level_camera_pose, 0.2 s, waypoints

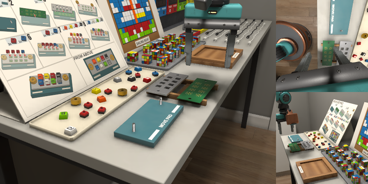R 155 180 586, 0 100 -2, -97 0 25, 73. Camera 293, 0 40 92, 100 1 0
R539545397500600498403500525073

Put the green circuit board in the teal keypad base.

R540552411500600500411500546073
